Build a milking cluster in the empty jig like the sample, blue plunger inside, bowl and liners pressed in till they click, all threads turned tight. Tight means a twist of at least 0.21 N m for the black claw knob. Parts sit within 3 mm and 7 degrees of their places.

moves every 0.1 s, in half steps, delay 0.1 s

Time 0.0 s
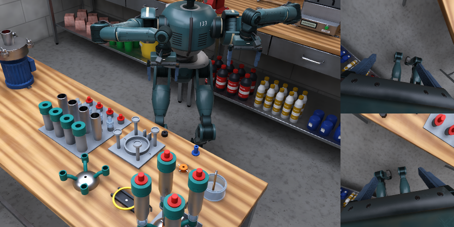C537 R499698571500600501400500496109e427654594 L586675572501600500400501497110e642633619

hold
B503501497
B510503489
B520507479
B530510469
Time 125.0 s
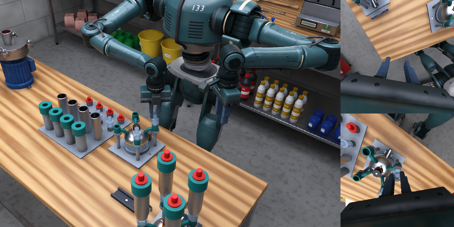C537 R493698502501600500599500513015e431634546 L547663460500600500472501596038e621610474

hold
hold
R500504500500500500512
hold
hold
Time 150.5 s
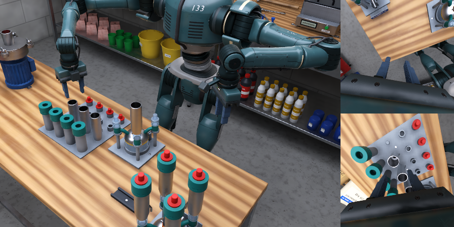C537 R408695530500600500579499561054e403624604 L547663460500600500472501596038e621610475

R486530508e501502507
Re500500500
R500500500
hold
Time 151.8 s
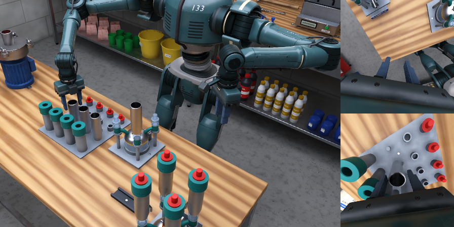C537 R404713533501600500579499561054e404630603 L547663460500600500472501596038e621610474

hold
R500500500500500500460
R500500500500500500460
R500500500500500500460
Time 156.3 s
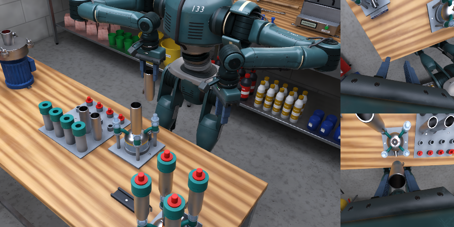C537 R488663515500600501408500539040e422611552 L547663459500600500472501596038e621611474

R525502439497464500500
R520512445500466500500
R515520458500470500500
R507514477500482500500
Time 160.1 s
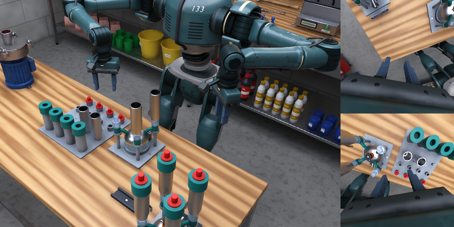C537 R442678516501600500400501506055e405620582 L547663460500600500472500596038e621611475

R419566521498506501500
R424572520e496514537
R437570517500504500500e499514524
R456562512501504502500e502520512
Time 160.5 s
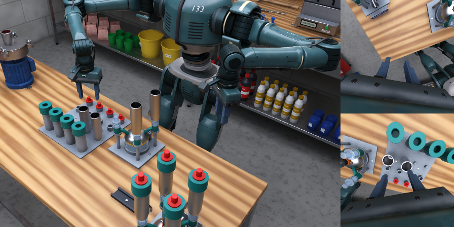C537 R423695521501600500401501511055e404626594 L547663460500600499472501596038e621610475

R477544506501504502500
R493518501
R500504500
hold
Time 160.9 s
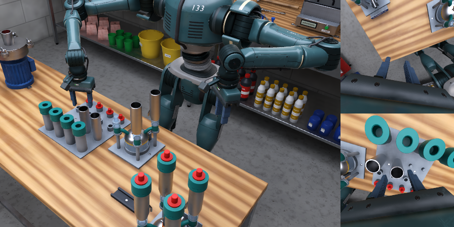C537 R418702522501600500401501513055e404628594 L547663460500600500472501596038e621610474

hold
R502512499
R502526499
R500534500500498500500
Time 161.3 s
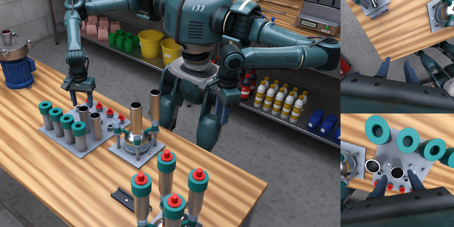C537 R418703522501600500401501513055e404628594 L547663460500600500472501596038e621610475

R499536498
R500536500
R500530500
R500518500
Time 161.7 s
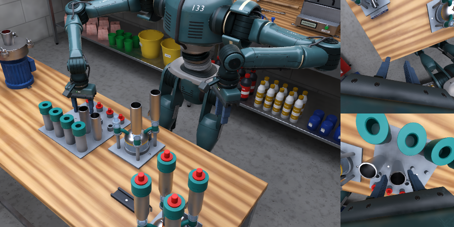C537 R418711522501600500401501512055e405632593 L547663460500600500472501596038e621610474

hold
hold
R500498500500500500460
R500500500500500500460
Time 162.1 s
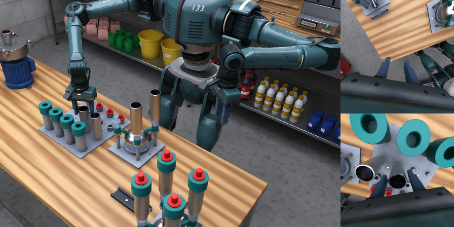C537 R418713522501600500401501512055e405633592 L547663460500600500472501596038e621610474

R500500500500500500460
R500500500500500500460
R500500500500500500490
R500500500500500500490
R500500500500500500490
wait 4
R500476500
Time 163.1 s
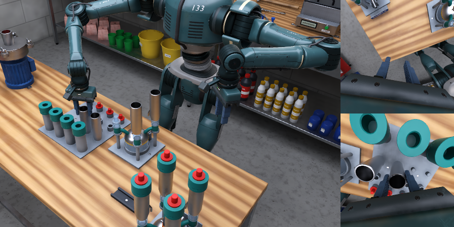C537 R418713522501600500401501512041e405633592 L547663460500600500472501596038e621610474

R500450500500502500500
R502422499498512501500
R504406499500522500500
R508400494499526498500
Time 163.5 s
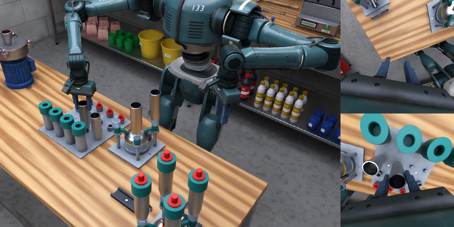C537 R418704522500600500401500516041e404629594 L547663460500600500472501596038e621610474

R512402490499526498500
R520404487500526500500
R527408483500528500500e499460480
R537414476500528500500
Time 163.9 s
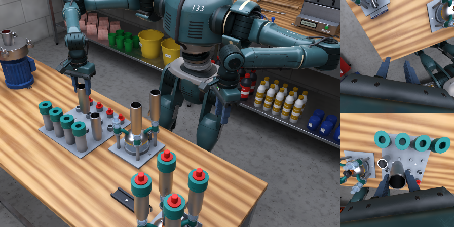C537 R422680520501600499407501538041e403619593 L547663460500600500472501596038e621610475

R549420468502526499500
R558432461500526500500
R566446455500528500500
R574462451500528500500
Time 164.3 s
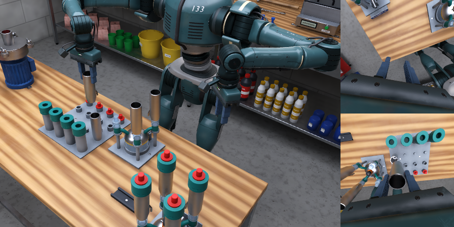C537 R433664512500600500417500556041e406613581 L547663460500600500472501596038e621611474

R578476447499528498500
R578498447499528498500
R574514451500526500500
R554532465500522500500
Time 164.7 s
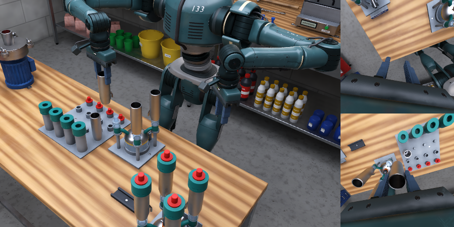C537 R450661501501600500431500572041e413612565 L547663460500600499472501596038e621611474

R529538479499516498500
R511526491499508498500
hold
hold
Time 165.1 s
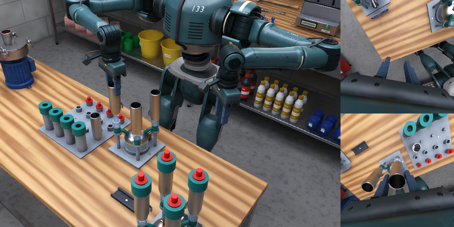C537 R456667497501600500438501579041e415615561 L547663460500600500472501596038e621611474

hold
hold
R498510501
R498522501501500502500
R500528500
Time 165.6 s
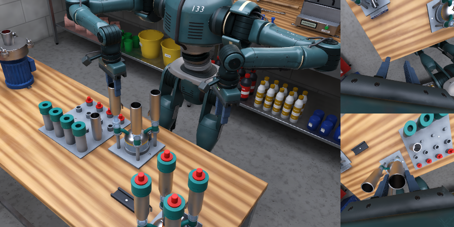C537 R456669497501600500438501579041e415616561 L547663460500600500472501596038e621611475

R502528499
R500528500
R500526500
R500516500
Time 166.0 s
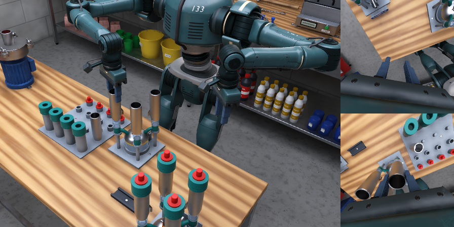C537 R456674497500600500438500579041e415618561 L547663459500600500472501596038e621611475

hold
hold
R500502500
R500504500
hold
hold
R500502500
R500500500
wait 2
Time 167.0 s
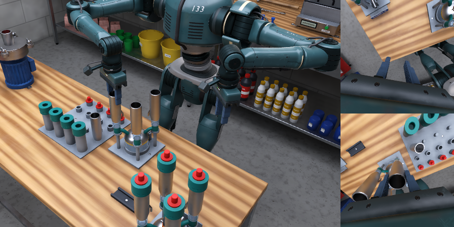C537 R456676497500600500438500579041e415619561 L547663460500600500472501596038e621611474

R500500500500500500510
hold
hold
hold
R500488500
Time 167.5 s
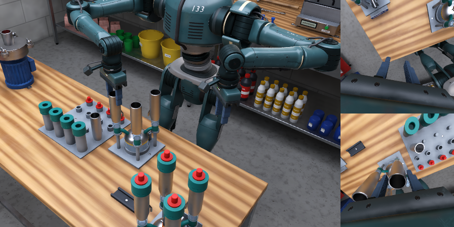C537 R456676497500600500438500579051e415619561 L547663460500600500472501596038e621611474

R500464500
R495438504
R486420508500496500500e493454513
R469426519500492500500
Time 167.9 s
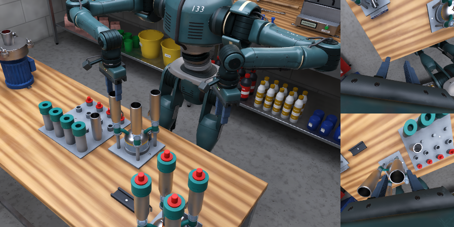C537 R455667498500600500438500578051e414613562 L547663459500600500472501596038e621610474

R448450531500490500500
R437490540500490500503
R436532539500490500500
R444564535500490500503
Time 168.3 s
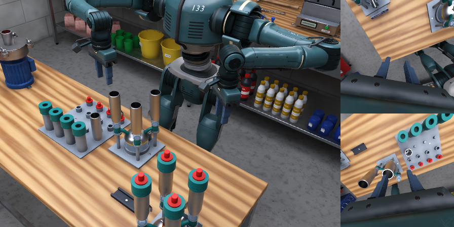C537 R444659505501600500432501573054e409612573 L547663460500600500472501596038e621610475

R454582526501488502500
R465590520501488502500
R474594516500490500500
R482596512500490500500
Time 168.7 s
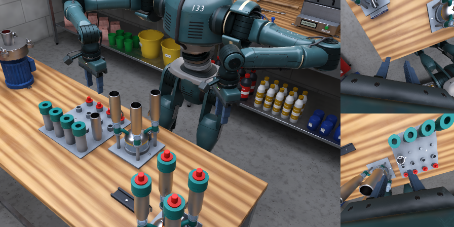C537 R435677510500600500426500567055e406621581 L547663460500600500472501596038e621610475

R486598508500490500500
R493590503500490500500
R496574501500492500500
R498548501
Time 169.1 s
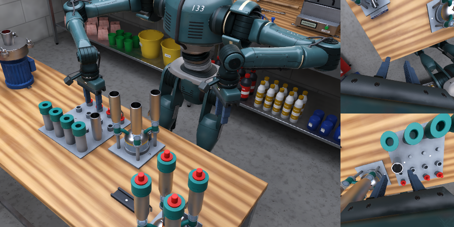C537 R432696512501600500422500562055e406627582 L547663460500600500472501596038e621610475

R500520500498498501500
hold
hold
hold
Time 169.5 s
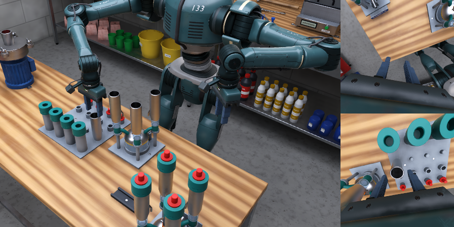C537 R432702512500600500420500560055e407630581 L547663460500600500472501596038e621610475

R500512500
R500526500
R502536499
R500538500
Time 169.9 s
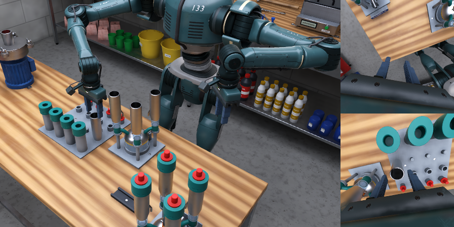C537 R432705512500600500420500561055e407632581 L547663460500600500472501596038e621610475

R500536500
R500530500
R501518502
R500504500
